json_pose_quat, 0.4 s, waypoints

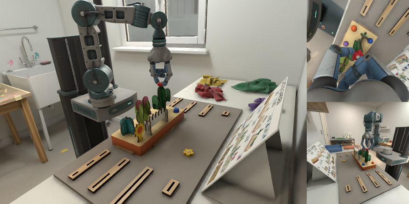R 412 95 219, -1 0 -100, 98 -19 -1, 30, tips 0 -26 158, -23 0 96, 0 23 158, 17 0 125. Base. Camera 936 -580 477, -60 70 -39, 77 63 -6
{"arm": {"position": [0.412, 0.095, 0.219], "rotation": [0.004, -0.771, -0.636, 0.003], "gripper": 0.030, "thumb": [0.000, -0.026, 0.158], "index": [-0.023, 0.000, 0.096], "middle": [0.000, 0.023, 0.158], "ring": [0.017, 0.000, 0.125]}, "base": [0.000, 0.000, 0.000]}

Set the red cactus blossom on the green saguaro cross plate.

{"arm": {"position": [0.412, 0.094, 0.213], "gripper": 0.015, "thumb": [0.000, -0.021, 0.156], "index": [-0.024, 0.000, 0.100], "middle": [0.000, 0.015, 0.155], "ring": [0.020, 0.000, 0.121]}, "base": [0.000, 0.000, 0.001]}
